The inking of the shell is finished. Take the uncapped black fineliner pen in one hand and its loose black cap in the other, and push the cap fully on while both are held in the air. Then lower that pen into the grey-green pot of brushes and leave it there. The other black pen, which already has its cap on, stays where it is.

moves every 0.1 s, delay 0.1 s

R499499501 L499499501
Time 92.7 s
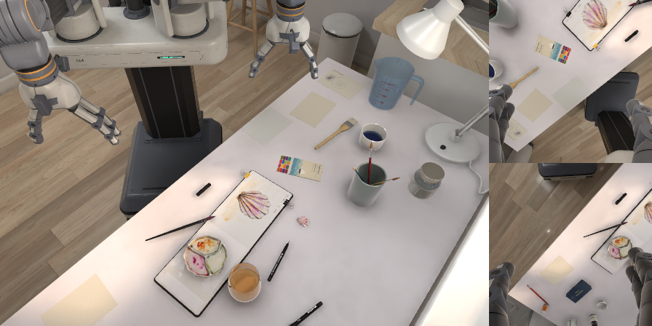C553 R414627364500600500600500504126t500425646i512574647m488574647e407575387 L520636423499600501400499496126t500575645i512426647m488426647e506585440

R499501501 L499501501
R499507501e500508500 L499507501e500509500
R500515501e500516500 L500514501e500516500
R500521501e500522500 L500521501e500522500
R500525501e500525500 L500525501e500526500
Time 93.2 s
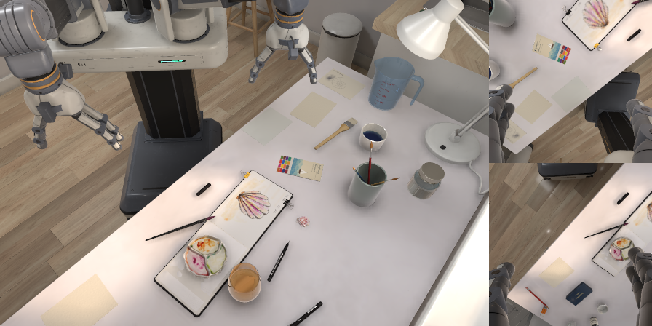C553 R414634364500600500600500504126t500425646i512574647m488574647e407582387 L520643423499600501400499496126t500575645i512426647m488426647e506591441

R499524500e500525500 L499524501e499525500
R499522500e500523500 L499521501e500523500
R499520501e500521500 L499520500e500521500
R499517501e500519501 L499517500e500519500
R499517501e500519500 L499517501e500519500
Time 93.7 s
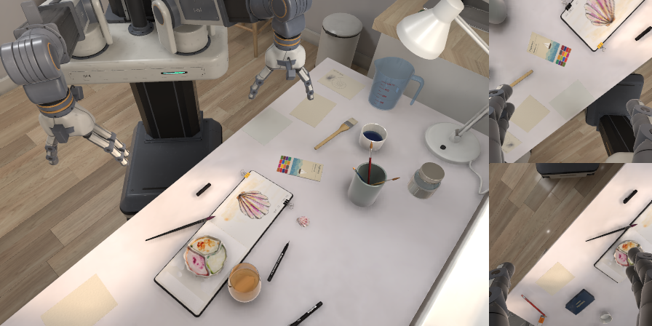C553 R414646364500600500600500504126t500425646i512574647m488574647e407594387 L520655423499600501400499496126t500575645i512426647m488426647e506604440

R499517501e500519500 L500517501e500519500
R500513501e500515500 L500513501e500515500
R500505501
L499500501
hold
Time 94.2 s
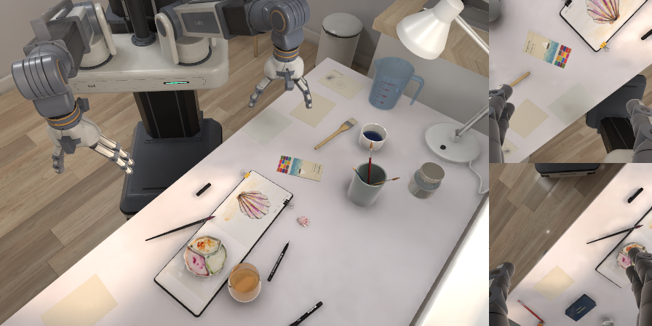C553 R414652364500600500600500504126t500425646i512574647m488574647e407600386 L520661423499600501400499496126t500575645i512426647m488426647e506610440

hold
hold
hold
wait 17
R504500502500509500500t500503500i500497500m500497500 L502500495499501499500t500497500i500504500m500504500
R509501503500519500500t500512500i500489500m500489500 L506501488499502499500t500488500i500512500m500512500
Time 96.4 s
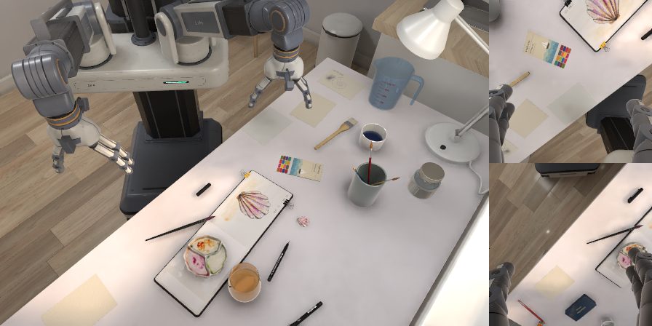C553 R415652364500600500600500499126t500426646i512573647m488573647e408600387 L520661422500600500400500496126t500575646i512427647m488427647e506610440

R514503504500529500500i500488500m500488500 L509502481499503498500t500488500i500512500m500512500
R518505505500538500500t500510499i500489499m500489499 L510503476498504498500t500490500i500511500m500511500
R521508507500544500500t500507499i500490499m500490499 L511505472498504497500t500493500i500511500m500511500
R522509508500546500500t500506500i500489500m500489500 L512506469498505497500t500494500i500511500m500511500
R522510509500547500500t500506500i500488500m500488500 L511507469498505497500t500494500i500511500m500511500
